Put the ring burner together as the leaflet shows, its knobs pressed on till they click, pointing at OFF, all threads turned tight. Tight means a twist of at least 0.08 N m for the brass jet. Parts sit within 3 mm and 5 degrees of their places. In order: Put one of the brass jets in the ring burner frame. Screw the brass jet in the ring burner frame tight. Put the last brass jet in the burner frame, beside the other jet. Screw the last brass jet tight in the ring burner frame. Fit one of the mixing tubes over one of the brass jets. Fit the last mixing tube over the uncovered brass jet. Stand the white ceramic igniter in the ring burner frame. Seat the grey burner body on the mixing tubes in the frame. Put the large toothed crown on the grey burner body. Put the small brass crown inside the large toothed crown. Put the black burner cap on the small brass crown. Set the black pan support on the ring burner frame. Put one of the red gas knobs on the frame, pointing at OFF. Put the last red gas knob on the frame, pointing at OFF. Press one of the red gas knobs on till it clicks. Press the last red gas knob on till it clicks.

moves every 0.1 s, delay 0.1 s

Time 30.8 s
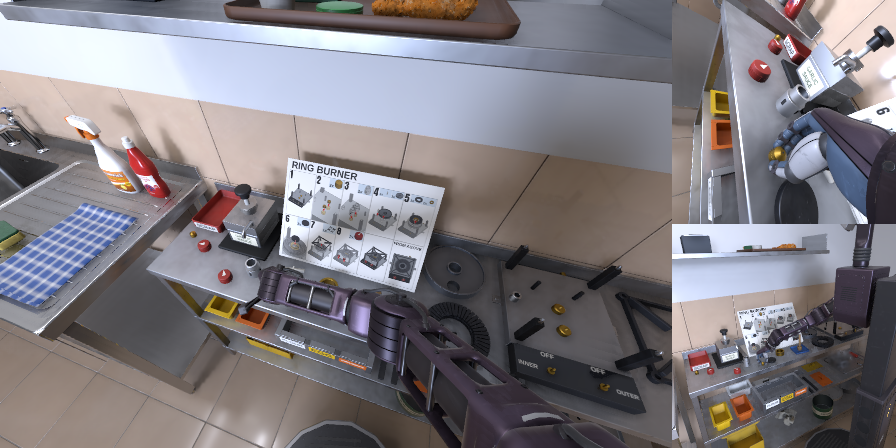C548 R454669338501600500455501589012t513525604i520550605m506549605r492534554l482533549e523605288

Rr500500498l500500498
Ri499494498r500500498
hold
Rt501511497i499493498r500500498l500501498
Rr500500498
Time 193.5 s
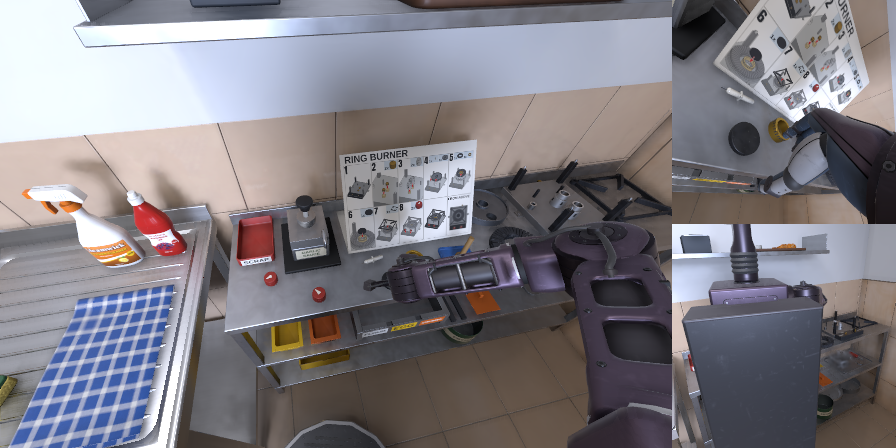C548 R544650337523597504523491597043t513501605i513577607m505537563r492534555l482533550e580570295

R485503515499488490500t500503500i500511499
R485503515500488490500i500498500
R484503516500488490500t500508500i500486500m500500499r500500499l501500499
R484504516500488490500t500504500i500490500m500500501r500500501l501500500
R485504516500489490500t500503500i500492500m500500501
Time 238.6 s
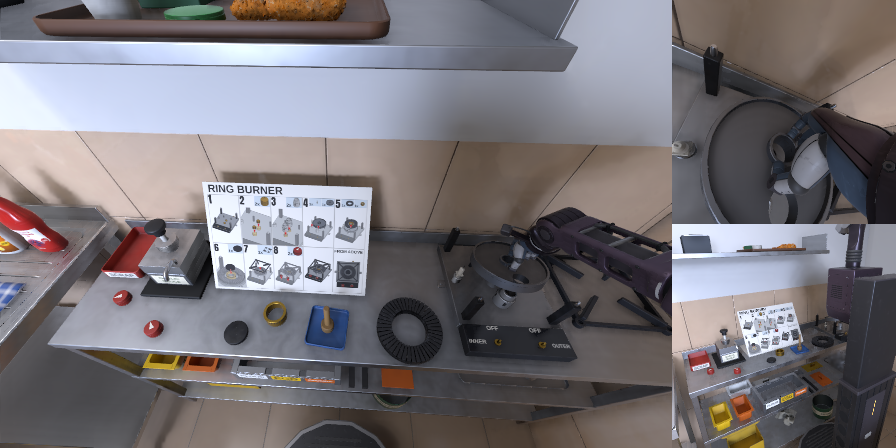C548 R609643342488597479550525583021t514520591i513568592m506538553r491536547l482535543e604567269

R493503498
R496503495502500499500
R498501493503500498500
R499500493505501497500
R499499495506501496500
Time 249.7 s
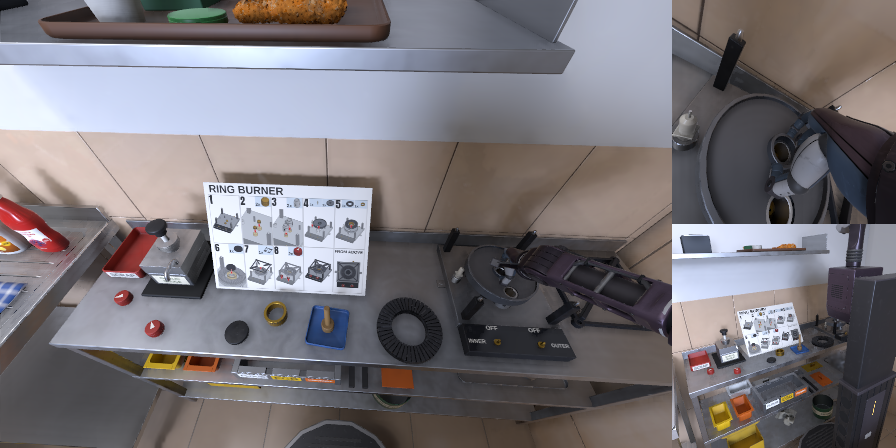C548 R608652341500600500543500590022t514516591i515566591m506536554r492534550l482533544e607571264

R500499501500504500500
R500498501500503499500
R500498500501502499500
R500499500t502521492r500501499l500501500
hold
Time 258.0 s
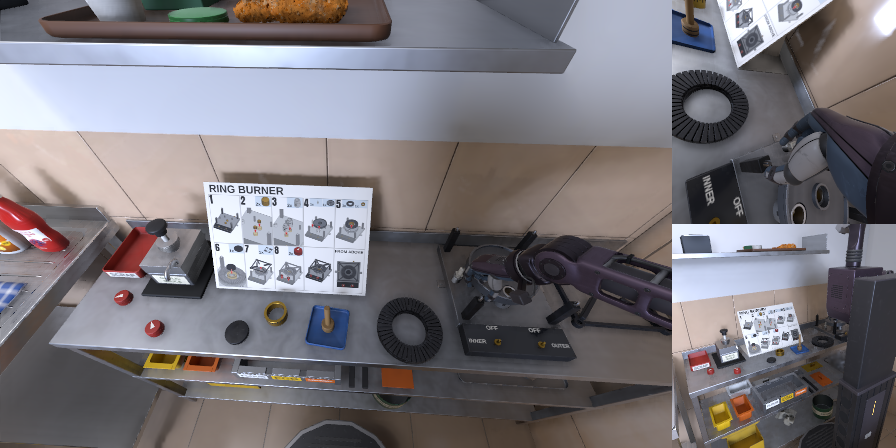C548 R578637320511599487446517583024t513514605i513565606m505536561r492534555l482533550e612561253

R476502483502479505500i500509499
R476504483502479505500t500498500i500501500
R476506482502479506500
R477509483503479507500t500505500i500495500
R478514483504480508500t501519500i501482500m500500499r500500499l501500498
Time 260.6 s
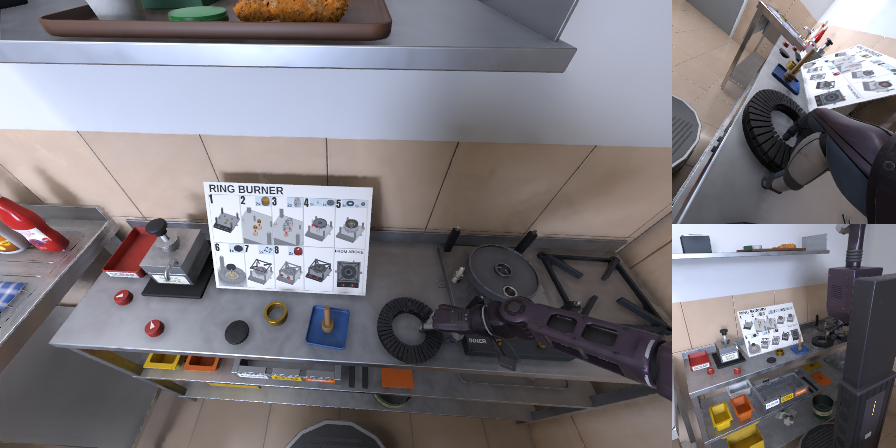C548 R560666307488599504406488532035t512507605i513572605m505536563r492534556l482533550e607580257

Rt500504500i500495500
Rt500505500i500495500
Ri500495500
Rt500504500i500495500
Rt500504500i500495500
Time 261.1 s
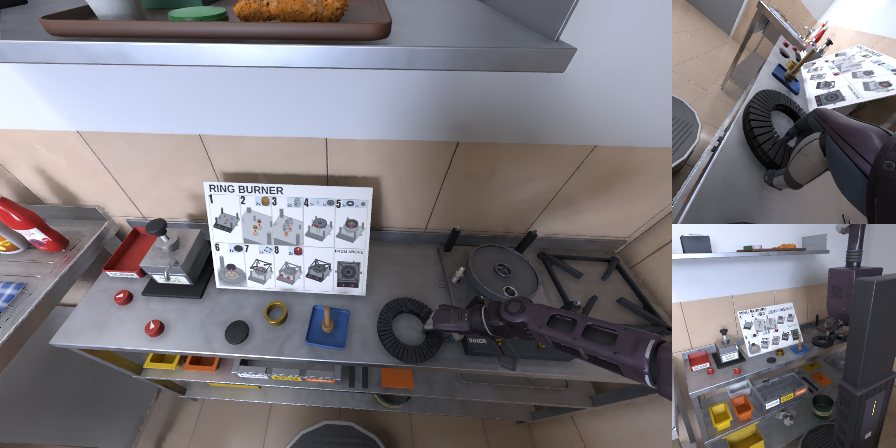C548 R560666307488599504406488532025t512513604i513564605m505536563r492534556l482533550e607580257

Rt500504500i500501500
Rt500504500i500501500
Rt501509498i501489498m500500499r500500499
Rt503530490i504468489m500500498r500500498l500500498
Rt506546476i508454474m500500497r500500497
Rt507549470i508452467m500500497l501500498
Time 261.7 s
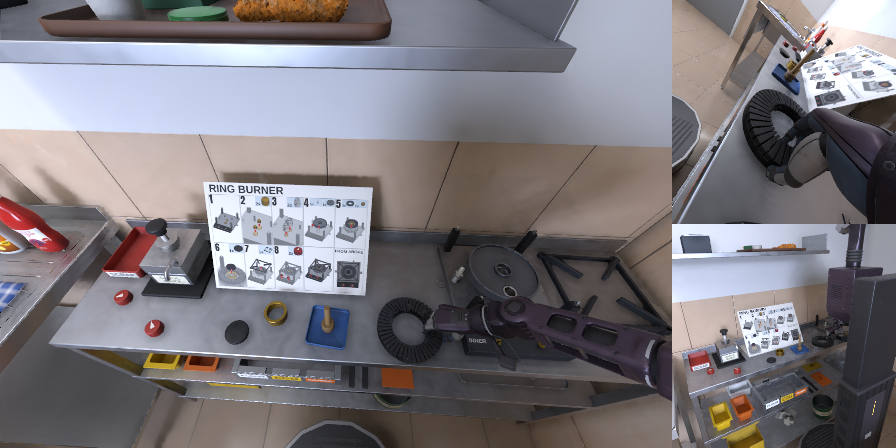C548 R560666307489599504406488532019t513518604i515561605m505536562r492534555l482533550e607580257

R499499499500499500500t506549469i505452466m500500497r500500498l501500498
Rt507548470i508451466m500500497r500500498
R498498501t508544473i510447466r500500498l500500498
Rt507540475i510445465m500500497r500500498l500500498
hold
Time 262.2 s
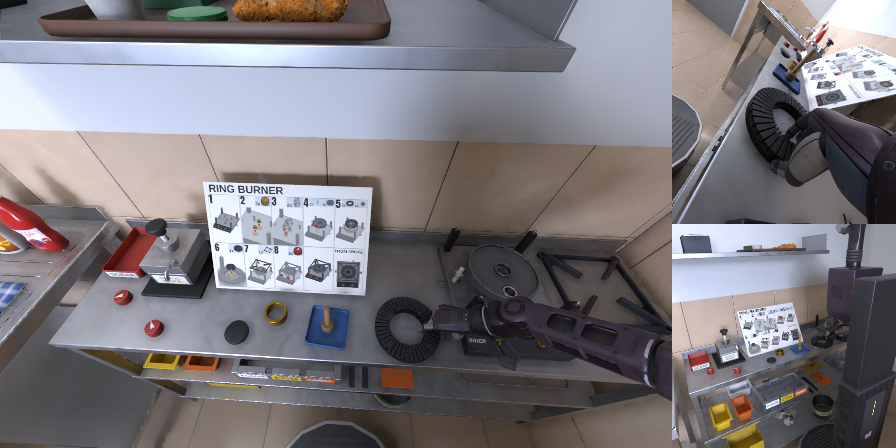C548 R560667307489599504406488531014t512526602i513568604m505536557r492534552l483533547e607580257

Rt508538476i511443464m500500498r500500498l500501498
Rm500500498r500500498
hold
hold
R499497500m500501499r500501499l500501499
hold
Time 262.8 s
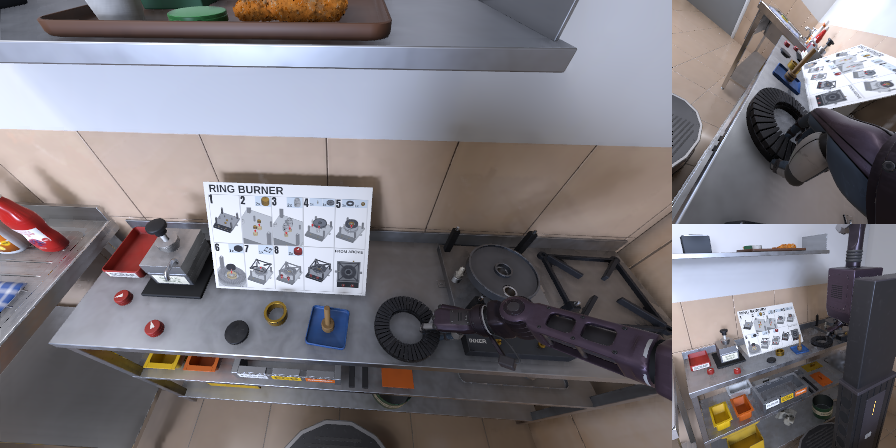C548 R560667307489599504406488531014t512526603i513568604m505537554r492534549l482534544e607580257

R499497500
hold
Rr499501499
hold
R499490500
R498478500
R499463500500503500500
R501453501500508501500
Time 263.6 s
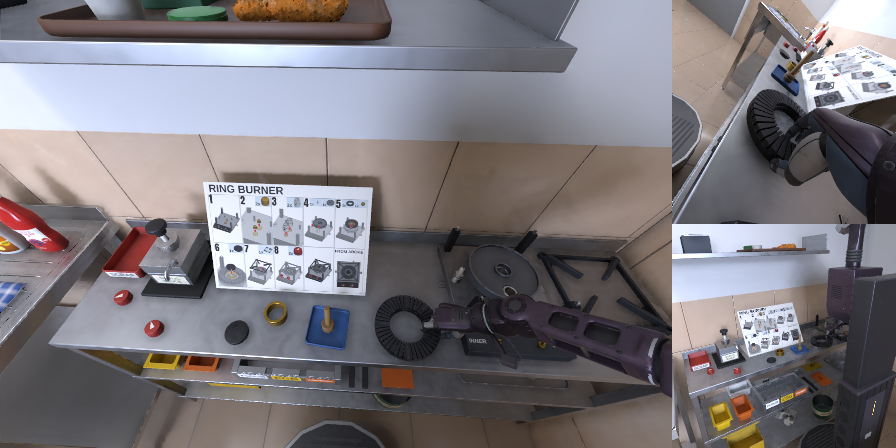C548 R560664307489599503406489531014t513526603i512569604m505537553r491535547l482535543e608578256

R504445501500513501500
R505445502501517501500
R505447503501521501500
R505449503500522501500
R505450503500522501500t504537477r500501499
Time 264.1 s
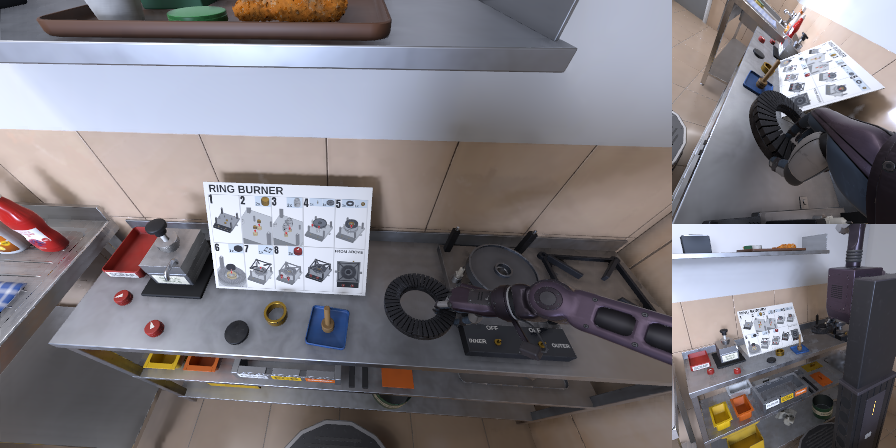C548 R562642308492600506414490550014t515527602i512569604m505537553r491535547l482535543e613565247

R505450503500522501500
R505451504500523501500
R505451504500523501500
R506452504501522501500
R507454504501522501500t503536477
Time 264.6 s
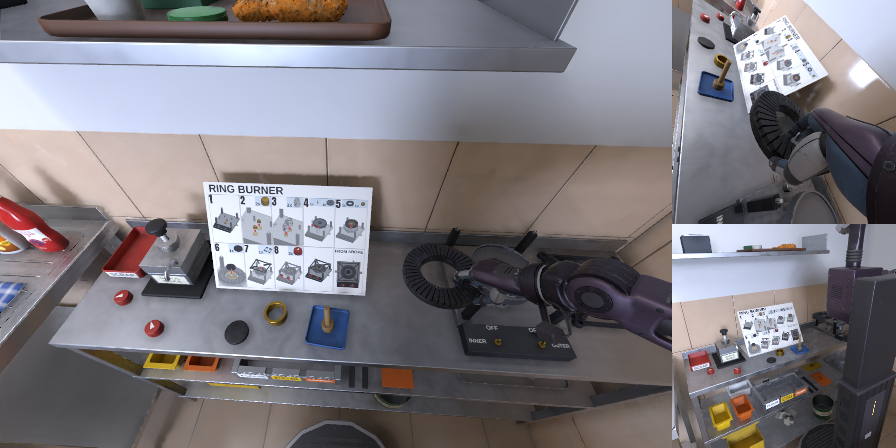C548 R566619310495600506438492578013t515528602i511570603m505537553r491536547l482535543e616558236

R511458506501522501500
R514463509501522501500
R520470512501522500500t503536478
R525477514501522500500
R530486516501522500500
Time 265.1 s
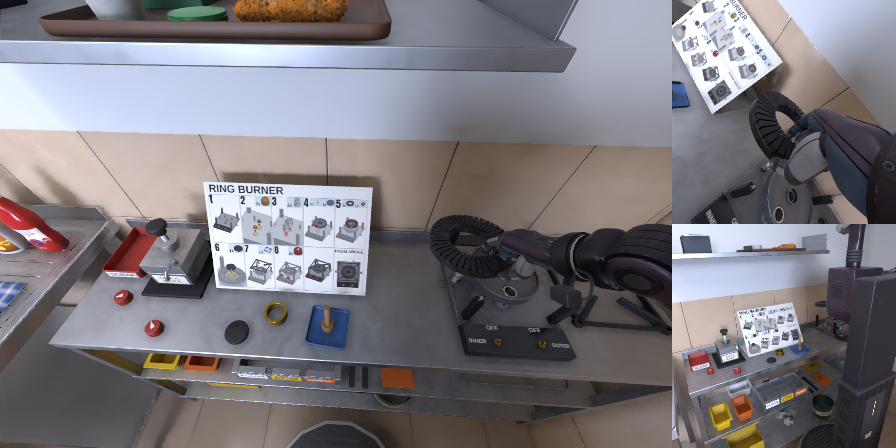C548 R572602314498600507469493595013t514528602i512570603m505537553r491536547l482535543e616555232

R532498517501522500500
R531509517501522500500
R527518515501522500500
R522526513501522500500
R518531510501521499500
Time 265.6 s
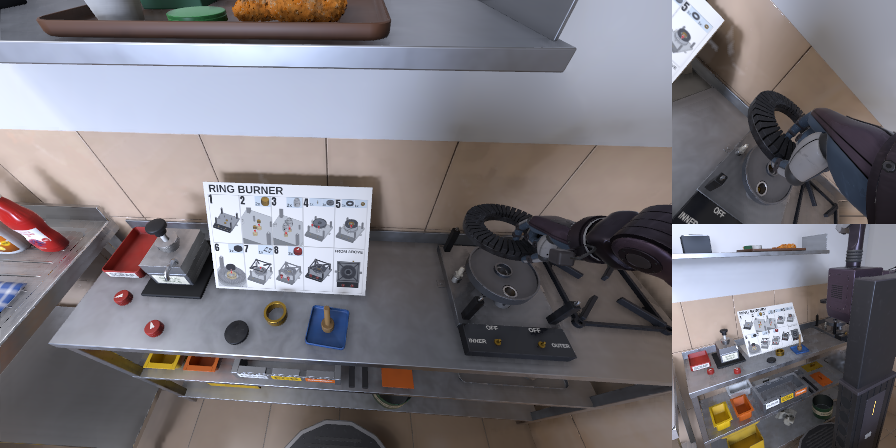C548 R586601321500600506501494600013t512528602i512571603m505537553r491536547l482535543e615555235

R515536508501521499500
R513539507501521499500e498505519
R512542506501522499500e497506523
R511542506501522499500e495508525
R509539505502518499500e495510522
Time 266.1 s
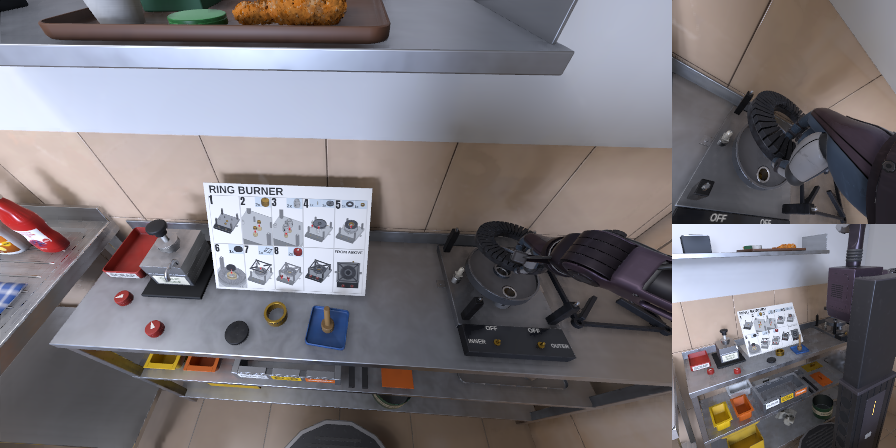C548 R595621326501600504538496592013t512528602i512571603m505537553r491536547l482535543e614559244

R506532503502513499500
R503521500502507499500
R500508499
hold
hold
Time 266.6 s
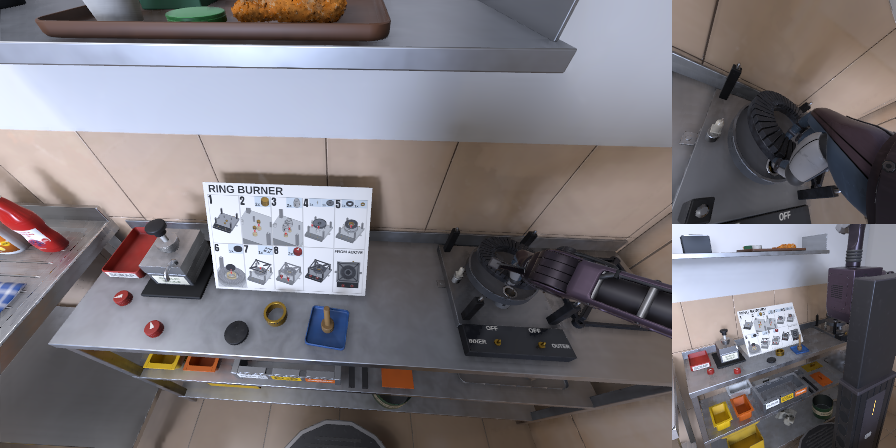C548 R598635327502600503556496583013t512528602i512571603m505537553r491536547l482535543e612562251

hold
hold
hold
hold
hold
hold
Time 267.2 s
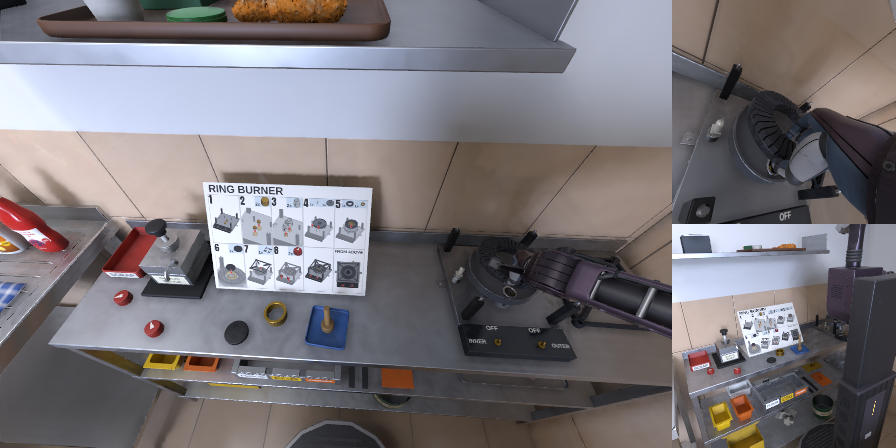C548 R598635327502600503555496583013t512528602i512571603m505537553r491536547l482535543e612562252

R499497498
hold
R499497498502500498500t506535479i511441464
hold
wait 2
R498502498502500498500
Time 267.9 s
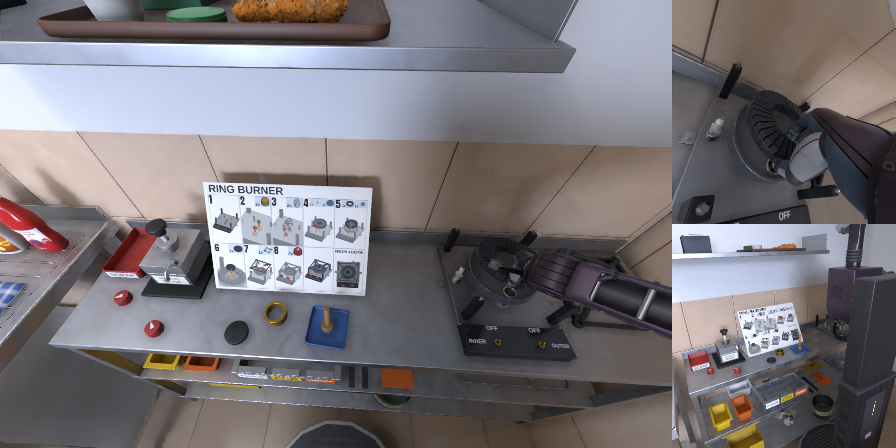C548 R599636327503600504555496583013t511528602i513571604m505537553r491536547l482535543e612562251

R498507498503500498500
R498511498
R499510499
R500508500504500497500
R501507501506500496500
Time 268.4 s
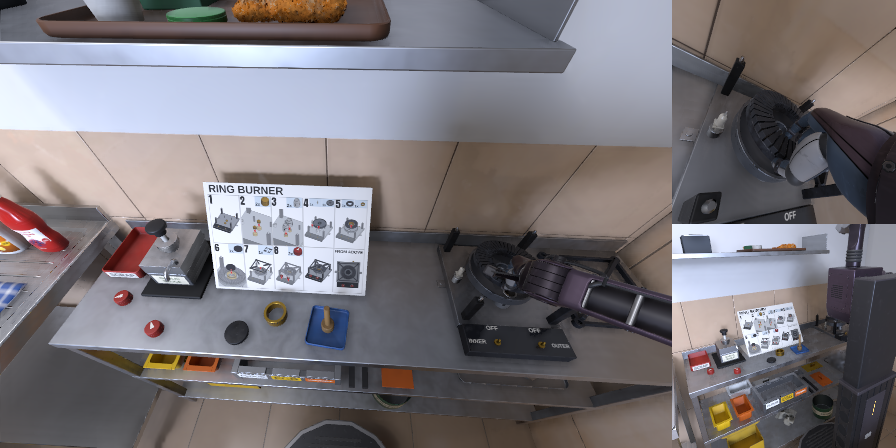C548 R598640327503600505555494583013t511528602i513571604m505537553r491536547l482535543e612564252

R500507500507500495500
R498507499508500495500
R497507497508500495500
R497506497508500495500
R498503497
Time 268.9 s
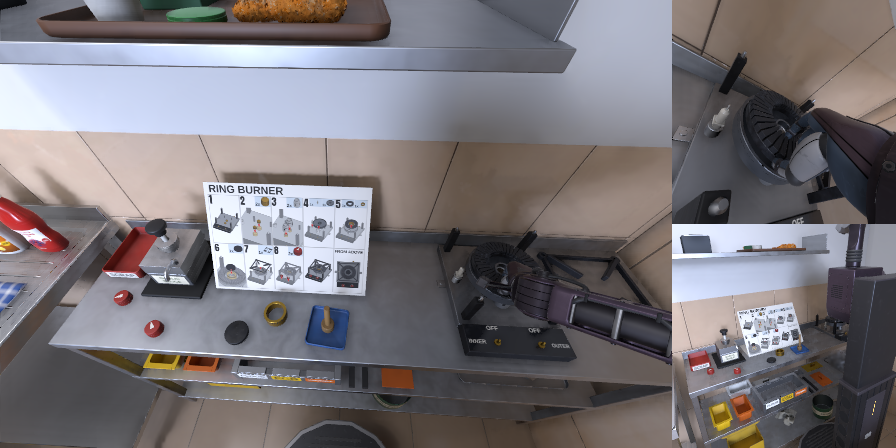C548 R599645327509599513555484582013t511528602i513571604m505537553r491536547l482535543e611567254

hold
hold
hold
R499499499500500500500t503519492i504461488
Rt500499500i500492500
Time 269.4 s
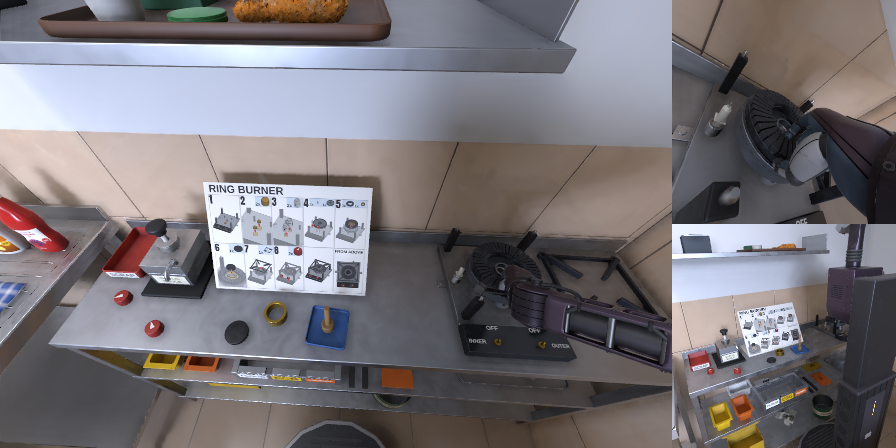C548 R599646327511598516554480582013t511528601i513571604m505537553r491536547l482535543e611569254

R498498499501500499500t500498500i499502500
R497498499t499497500i498506499
R498498499t500489501i499507500m500499502r500500501l500500501
R499497499t502484502i500504501m500500505r500497503l500499503
R500492499t502488502i500498501m500500505r500498505
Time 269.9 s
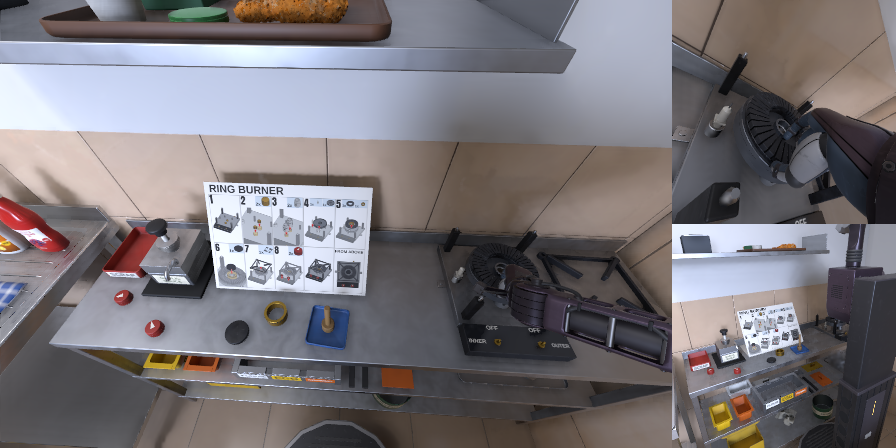C548 R599646327511598517554480582019t511524602i513574604m505537553r491536547l482535543e611568254

R499485499i500493501m500500505r500499503l501498504
R499482499i500493501m500500505r500500502l500500503
R499484500r500501503
R499490500l500500501
R499495500i500499500m500500501r500500503l501499502
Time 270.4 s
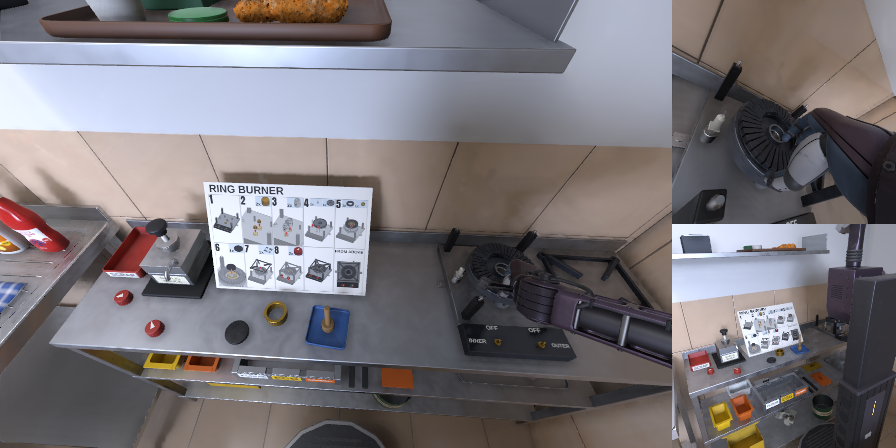C548 R599640327511598517554480582030t512510604i513570606m505537561r491534552l481534548e612566252

hold
hold
hold
Rr500500501
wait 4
R499500500
hold
hold
R499484500500498501500t500499501
R497469500500497503500t500498501i500502500
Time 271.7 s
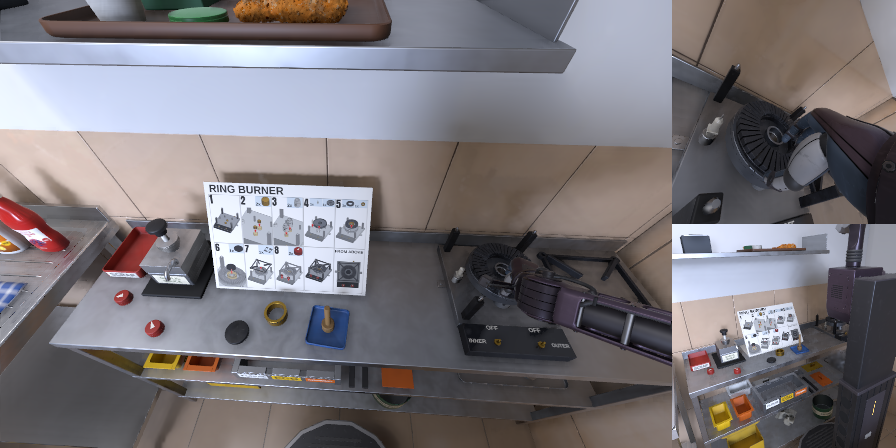C548 R599639327511598517554480582030t512510604i513569606m505537562r492534556l482533550e612566251

R482460499500494505500t500498500
R464464498500493506500t500498500i500502500
R447475497500492506500
R440488498500493506500t500498500i500502500e495499520
R436497498500493505500e492502529
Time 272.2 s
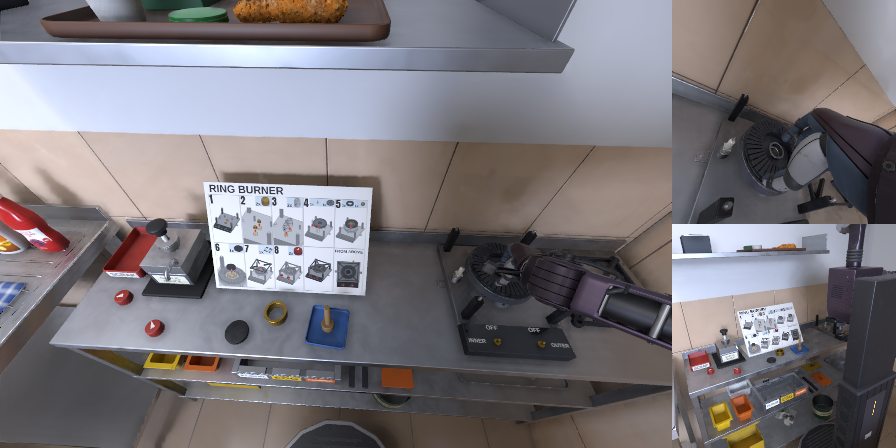C548 R588625327503598518548483586033t512508605i513571606m505537562r492534556l482533550e614562248

R436499498500493505500t500498500i500502500e489505533
R435500497499493505500e487511534
R436500496499493506500t501498500i500502500e483511536
R435500496499493506500
R435500497499494506500t500498500i500502500
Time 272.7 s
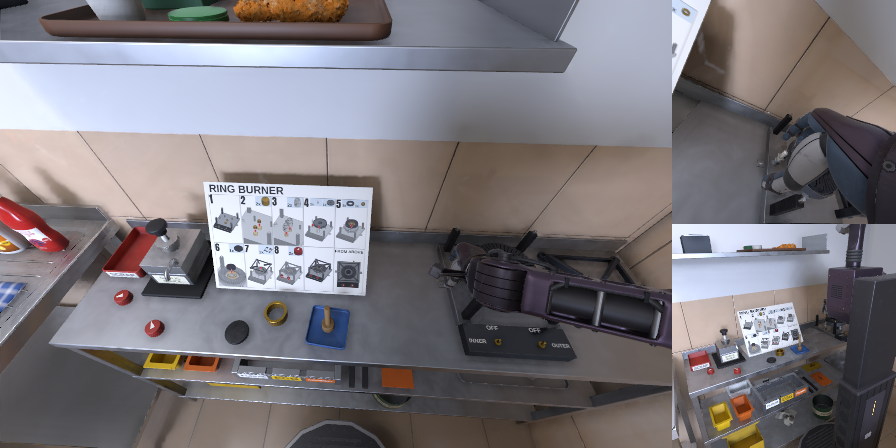C548 R558624326492598517540487591037t512506605i513573606m505537562r492534556l482533550e608565264

R434500497499494505500e470510544
R434500497500493505500t500498500i500502500e463494550
R435499497500493505500t500498500e456480553
R436500497500493505500t500498500i500502500e451475551
R436504497499494505500e448485544
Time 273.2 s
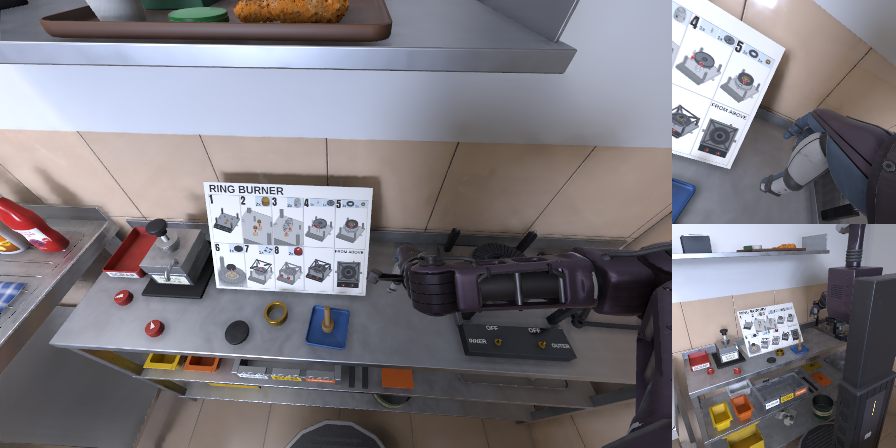C548 R527624324482597515530491595041t513503605i513576606m505537562r492534556l482533550e592566286

R436508496499493506500t500498500i500502500e445491537
R438514496499494506500e443496531
R440520496499493506500t500498500i500502500e445504524
R443526497499494505500
R445531497498494505500t500498500i500502500
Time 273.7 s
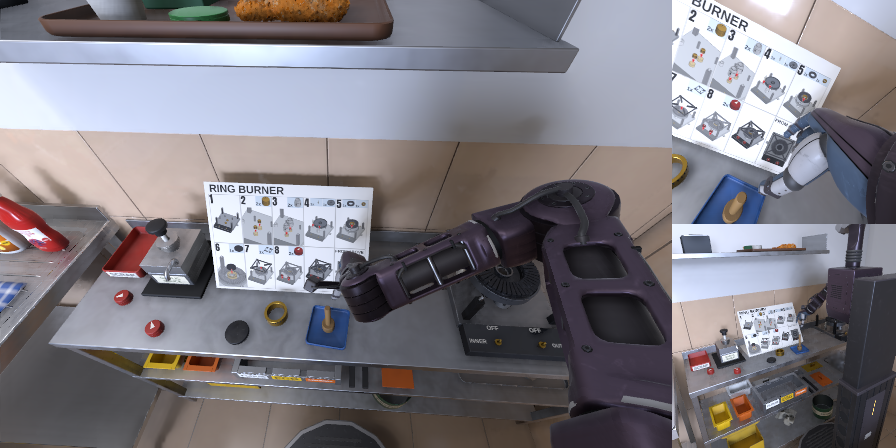C548 R501628323473596512522494597044t513500605i513578606m505537562r492534556l482533550e566561304

R446535497498494505500e459533504
R448536497499493505500t500498500i500502500e459533500
R448537497499493505500
R450536497499494505500e468542489
R460533498499496505500
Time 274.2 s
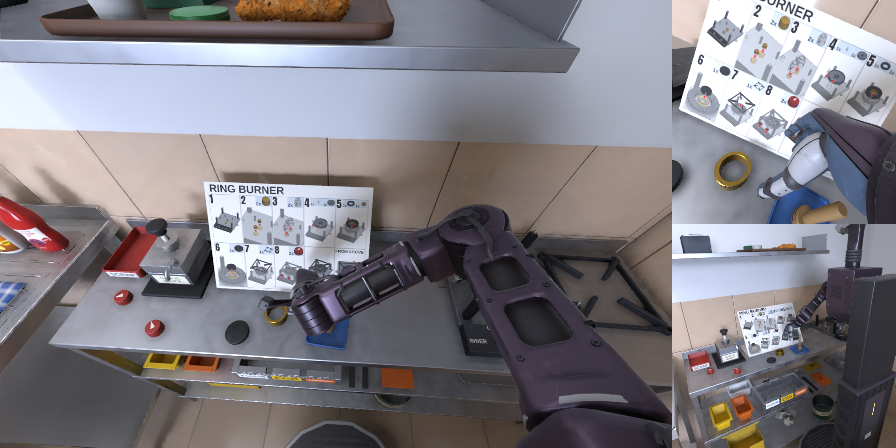C548 R473645322464593505511498599049t513497605i512581606m505537562r492534556l482533550e546576306

R474528498499497503500
R488518499
hold
R500501500
hold
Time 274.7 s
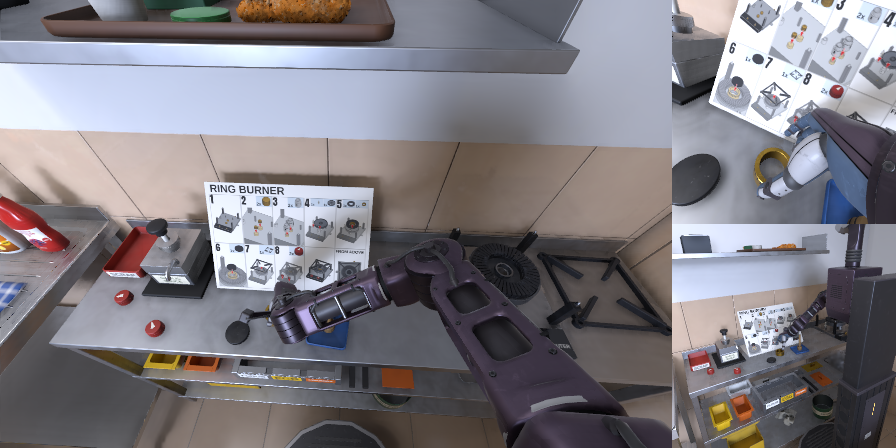C548 R461656322460592502506501600049t513497605i512582606m505537562r492534556l482533550e538588301

hold
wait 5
R500501499
hold
hold
hold
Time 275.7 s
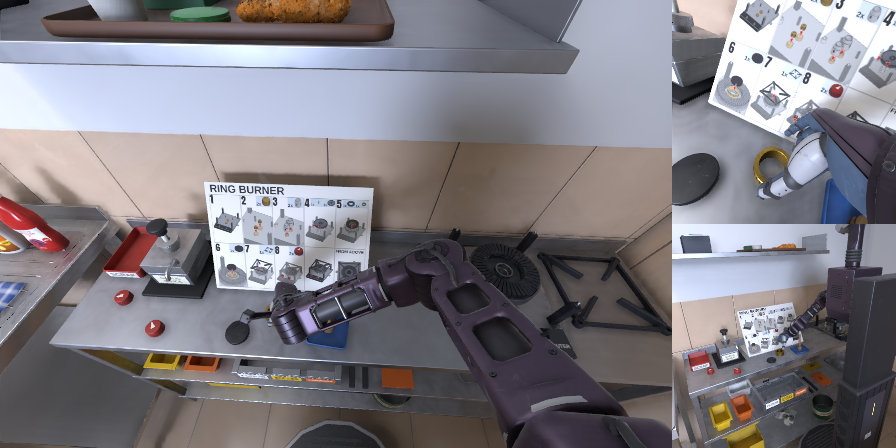C548 R461656322460592502506500600049t513497605i512582606m505537562r492534556l482533550e538588301

R500508499e502510495
R500517499501500501500e503520490
R500523499e501523488
R500521499
R499513499
hold
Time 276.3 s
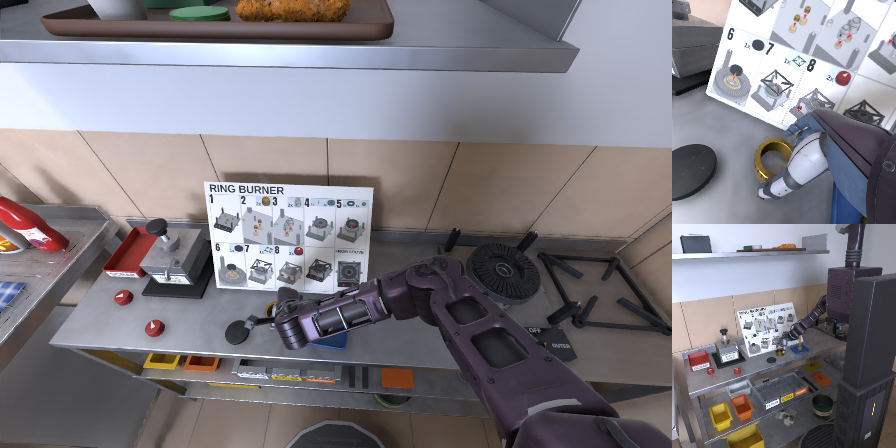C548 R461663322459591503507500600049t513497605i512582606m505537562r492534556l482533550e539595298

hold
Rt500504500i500496500
hold
Rt500504500
Rt500503500i500497500
Rt500503500i500497500
Rt500503500i500496500
Rt500503500i500497500
Rt500503500i500497500
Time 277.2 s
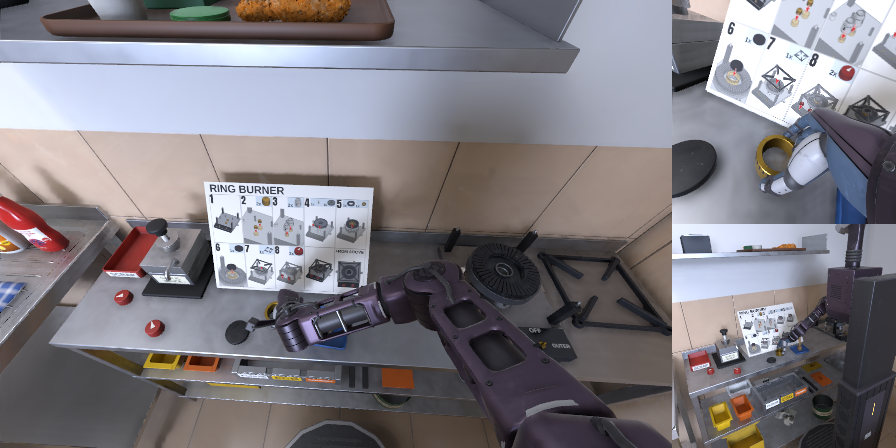C548 R461665321459591503506500600040t513503605i513575606m505537562r492534556l482533550e538596297

Rt500503500i500496500
Rt500499500i500500499
Rt500506500i500493500m500500499r500500499l500500499
Rt501515499i501485499m500500497r500500497l500500498
Rt501519498i502481498l501500498
Ri502482498m500500497l501500498
Rt501521497i502479497m500500497r500500498l501501498
Rr500500498
Rm500500497r500500498l500500498
